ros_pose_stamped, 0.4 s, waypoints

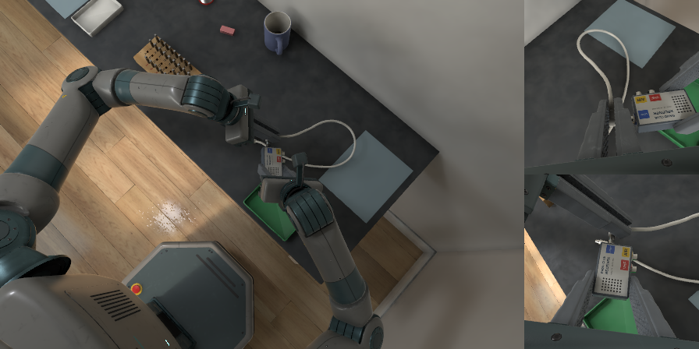R 543 44 132, 20 53 -82, 67 -69 -28, 49. L 613 106 133, 38 -44 -81, -70 -71 6, 9. Camera 371 -88 1015, 16 16 -97, 69 -72 0
right_pose: {position: {x: 0.5425, y: 0.0442, z: 0.1321}, orientation: {x: -0.898, y: -0.324, z: -0.193, w: 0.226}}
right_gripper: {position: 0.0495}
left_pose: {position: {x: 0.6125, y: 0.1062, z: 0.1330}, orientation: {x: 0.885, y: -0.352, z: 0.269, w: 0.142}}
left_gripper: {position: 0.0092}

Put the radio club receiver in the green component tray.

right_pose: {position: {x: 0.5440, y: 0.0446, z: 0.1316}, orientation: {x: -0.897, y: -0.328, z: -0.194, w: 0.226}}
right_gripper: {position: 0.0380}
left_pose: {position: {x: 0.6075, y: 0.1017, z: 0.1330}, orientation: {x: 0.886, y: -0.350, z: 0.268, w: 0.145}}
left_gripper: {position: 0.0000}
